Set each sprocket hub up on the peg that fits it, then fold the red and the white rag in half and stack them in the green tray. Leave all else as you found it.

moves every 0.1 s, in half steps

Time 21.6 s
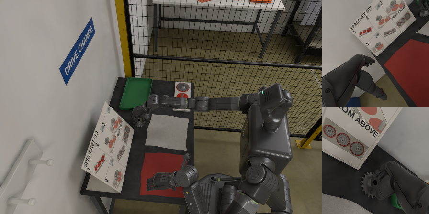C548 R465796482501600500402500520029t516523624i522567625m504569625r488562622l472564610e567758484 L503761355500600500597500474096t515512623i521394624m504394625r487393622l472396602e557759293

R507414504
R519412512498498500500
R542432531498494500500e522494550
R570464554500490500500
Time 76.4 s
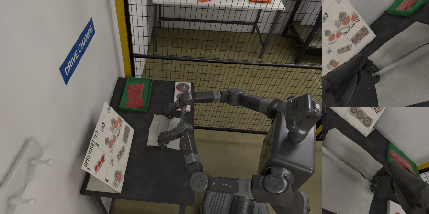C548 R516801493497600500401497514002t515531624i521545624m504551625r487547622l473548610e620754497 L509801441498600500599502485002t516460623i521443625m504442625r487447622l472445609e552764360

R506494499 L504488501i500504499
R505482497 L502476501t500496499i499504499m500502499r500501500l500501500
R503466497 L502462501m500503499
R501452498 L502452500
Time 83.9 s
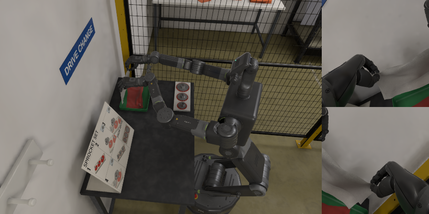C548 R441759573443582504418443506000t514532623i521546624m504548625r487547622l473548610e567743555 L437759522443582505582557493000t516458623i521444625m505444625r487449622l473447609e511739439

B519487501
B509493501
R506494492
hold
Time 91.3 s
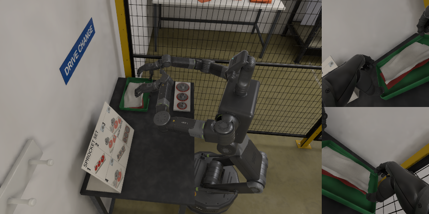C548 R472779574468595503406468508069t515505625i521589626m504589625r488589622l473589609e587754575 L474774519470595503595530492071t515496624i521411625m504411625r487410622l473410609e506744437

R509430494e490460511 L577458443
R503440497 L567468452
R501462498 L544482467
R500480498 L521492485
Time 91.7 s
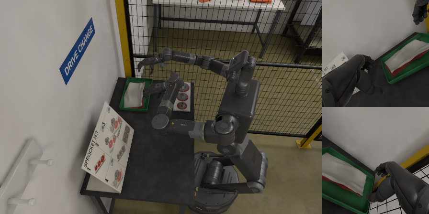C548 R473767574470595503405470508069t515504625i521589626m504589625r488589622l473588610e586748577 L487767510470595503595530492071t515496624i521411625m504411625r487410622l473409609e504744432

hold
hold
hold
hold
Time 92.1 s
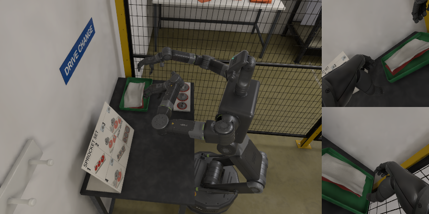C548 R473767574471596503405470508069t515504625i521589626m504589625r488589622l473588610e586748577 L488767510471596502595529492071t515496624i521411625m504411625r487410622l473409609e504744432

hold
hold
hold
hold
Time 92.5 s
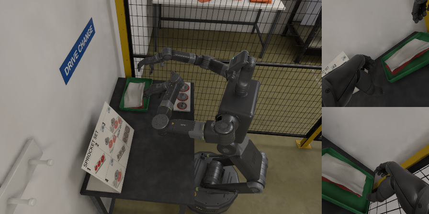C548 R473767574471596503405470508069t515504625i521589626m504589625r488589622l473588610e586748577 L488767510471596502595529492071t515496624i521411625m504411625r487410622l473409609e504744432

hold
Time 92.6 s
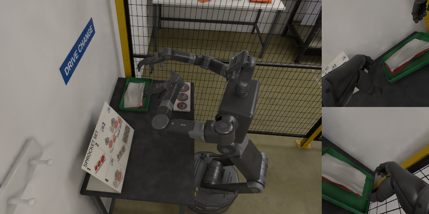C548 R473767574471596503405470508069t515504625i521589626m504589625r488589622l473588610e586748577 L488767510471596502595529492071t515496624i521411625m504411625r487410622l473409609e504744432

R501496498
done
